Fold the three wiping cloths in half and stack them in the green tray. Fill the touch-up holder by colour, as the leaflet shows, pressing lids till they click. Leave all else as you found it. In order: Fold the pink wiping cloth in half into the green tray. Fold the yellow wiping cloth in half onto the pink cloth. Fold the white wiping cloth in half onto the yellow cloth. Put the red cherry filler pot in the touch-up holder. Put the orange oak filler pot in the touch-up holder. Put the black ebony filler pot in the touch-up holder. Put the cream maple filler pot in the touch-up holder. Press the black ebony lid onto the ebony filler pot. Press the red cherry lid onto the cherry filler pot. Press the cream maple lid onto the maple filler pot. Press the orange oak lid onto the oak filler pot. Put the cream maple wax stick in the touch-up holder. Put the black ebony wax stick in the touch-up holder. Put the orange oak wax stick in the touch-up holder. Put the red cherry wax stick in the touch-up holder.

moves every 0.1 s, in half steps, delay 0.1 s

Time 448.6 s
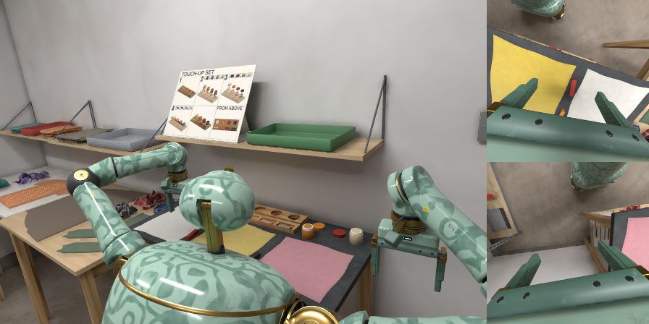C517 R578620396500600499416501554109e595600336 L437621509500600501416500554110e376572470

hold
R498496498 L498496498
R498488498e500494500 L498488498e501486494
R498478498e498484500 L498478498e503468488
R498470496e496474498 L498468496e505454484
R498462496502500498500e494466495 L498460496502500498500e506446482
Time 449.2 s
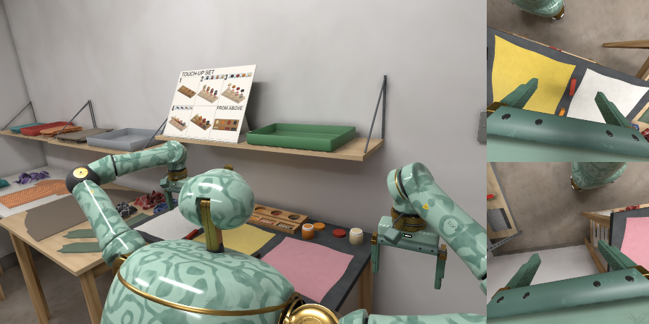C517 R578617396500600499416501554109e595598336 L437618509500600501416500554110e376569469

R498454498e494458497 L498452498e506440480
R498446498e492450497 L498444498e510436481
R500448498e492450497 L498450498e509444487
R500454498e492456497 L498456500e505450490
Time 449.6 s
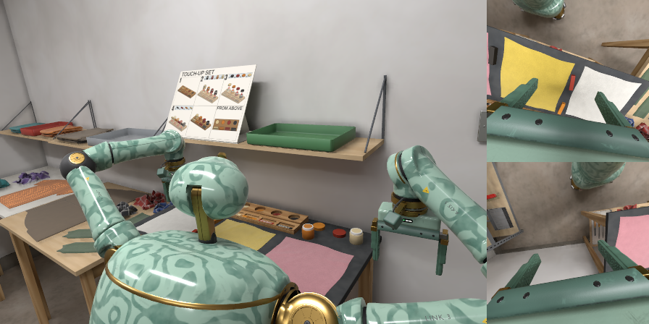C517 R577608396501600500416501554109e594589335 L437608508501600502416500554110e378556465

R500456498e492456497 L498456500e503456494
R498454498e492454497 L498454500e502456496
R500458498e492454495 L500456498e505452492
R500460500e492456495 L500458498e507452493
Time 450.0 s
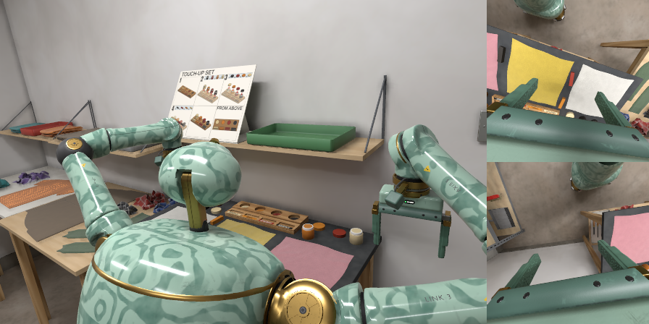C517 R577598396501600500416501554109e592579335 L437599508501600501416500554110e379546463

R500456500e492454497 L500456500e505454494
R498456500e492454497 L498456500e503454494
R498456498e492456497 L498456500e503454494
R500454498e492454497 L500454500e505454494
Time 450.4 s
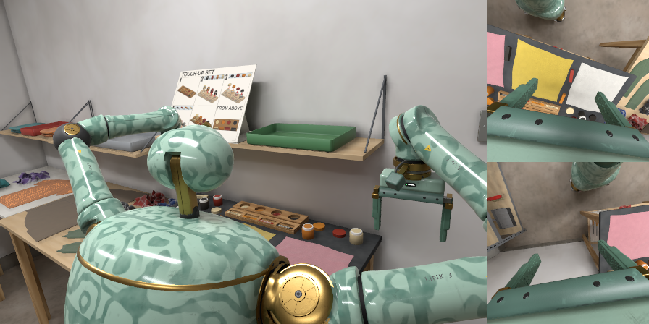C517 R577589396501600500416501554109e590570334 L437590508501600501416500554110e380536462

R500452500e492452497 L500454500e504456496
R500456500e492454497 L500458498e502458496
R500458500e494456497 L498458500e502460496
R500458500500500500500e494456497 L500456500e502458496
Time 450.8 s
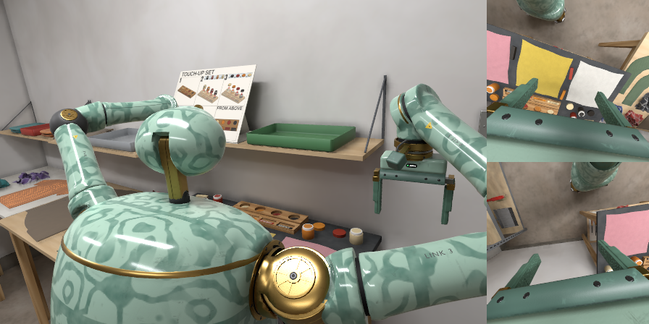C517 R577579396501600500416501554109e589560333 L437580508501600501416500554110e381526461

R500458500e494456497 L500458500e504458498
R500454500e494454499 L500456500e504458498
R500456500e494454497 L500456500e502460498
R500460500e494456497 L500458500e502460498
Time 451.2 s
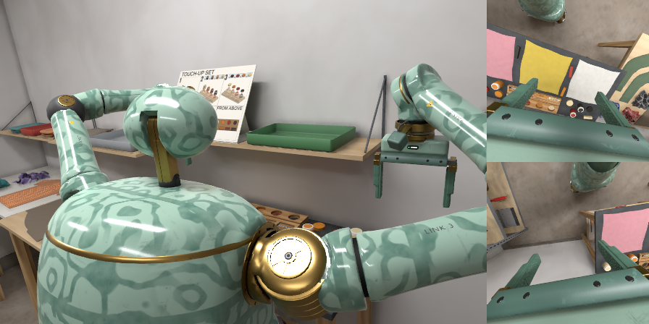C517 R577570396501600500416501554109e587550333 L437571509501600501416500554110e381517460

R500458500e494456499 L500458500e504460498
R500458500500500500500e494458499 L500458500500500500500e504462498
R500460500e494460499 L500462500e504464500
R500464500e496462500 L500464500e502464500
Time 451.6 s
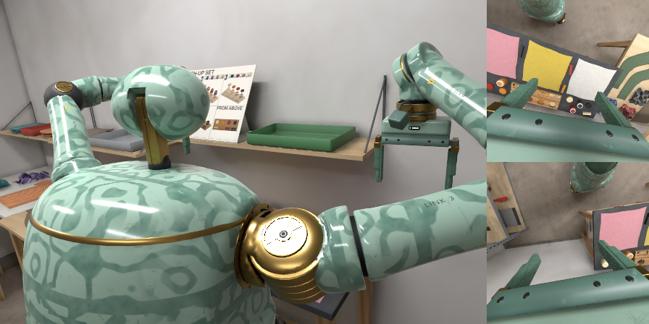C517 R577562396500600500416501554109e586541333 L437562509501600501416500555110e382509460

R500468500500500500500e496466498 L500470500e502464502
R500476500e498472500 L500478500500500500500e502472502
R502488500 L500488500e502484502
Le502496502
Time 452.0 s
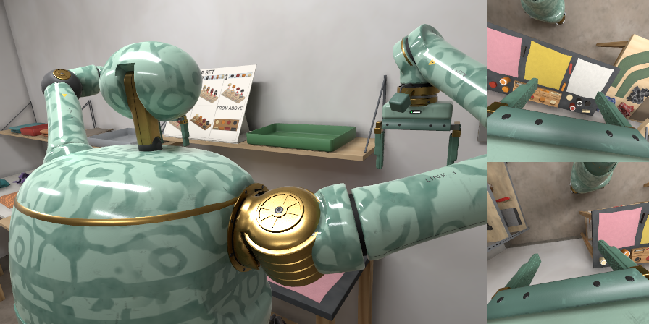C517 R578555396500600499416501554109e585534333 L437556509501600501416500554110e383502460

R500498500500500500500
hold
hold
hold
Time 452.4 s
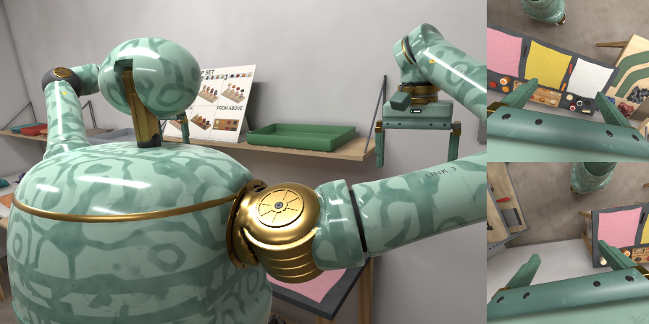C517 R578555396500600499416501554109e585533333 L437556509501600501416500554110e383501460

R500498500
R500500500500498500500 L500498500
R498502502500492502500
R496504504502484502500
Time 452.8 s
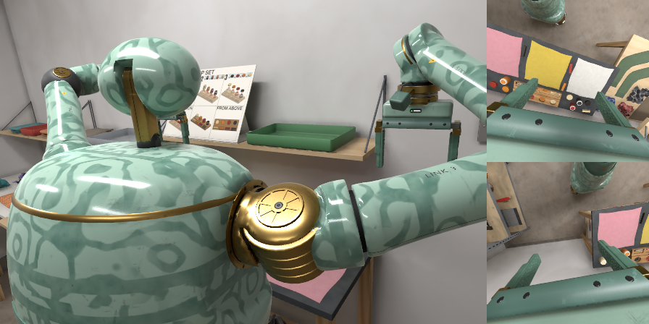C517 R578555396500600499416501554109e585533333 L437556509501600501416500554110e383501460

R493508507504476504500
R489512509505468507500
R487514513507462507500e500504496
R484516517511454507500
